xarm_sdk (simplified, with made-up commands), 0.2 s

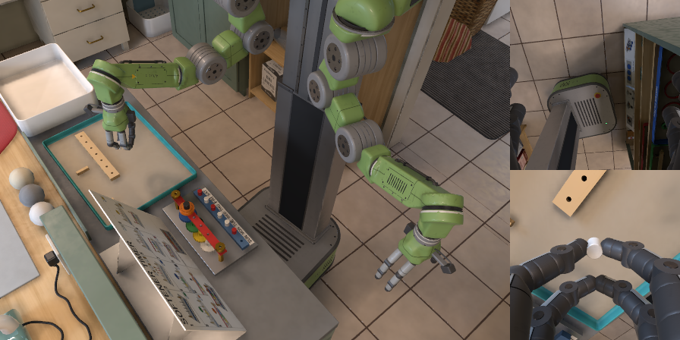R 473 -278 125, 1 -1 -100, -82 -58 0, 8, tips 19 -12 146, 18 12 147, -18 6 145, -18 -5 146. L 245 555 125, 0 0 -100, 96 -29 0, 126, tips 18 74 147, 18 -74 147, -18 -74 147, -18 74 147. Base. Camera 905 618 1135, -48 -42 -77, -68 73 2
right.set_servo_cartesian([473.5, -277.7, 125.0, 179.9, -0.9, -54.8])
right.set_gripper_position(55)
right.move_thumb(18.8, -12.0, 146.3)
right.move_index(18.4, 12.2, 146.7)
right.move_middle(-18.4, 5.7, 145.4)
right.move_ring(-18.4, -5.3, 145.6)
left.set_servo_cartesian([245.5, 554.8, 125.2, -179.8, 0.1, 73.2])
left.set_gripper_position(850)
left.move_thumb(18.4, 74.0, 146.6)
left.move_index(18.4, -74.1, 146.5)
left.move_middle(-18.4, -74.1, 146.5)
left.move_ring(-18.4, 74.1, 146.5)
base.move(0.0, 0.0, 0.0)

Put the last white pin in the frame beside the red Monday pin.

right.set_servo_cartesian([467.4, -208.9, 130.0, 179.8, -0.1, -60.3])
right.set_gripper_position(0)
right.move_thumb(18.8, -1.5, 141.9)
right.move_index(18.4, -4.6, 139.7)
right.move_middle(-18.4, -8.2, 138.5)
right.move_ring(-18.4, 7.9, 139.2)
left.set_servo_cartesian([245.5, 555.0, 125.0, -179.8, 0.1, 73.2])
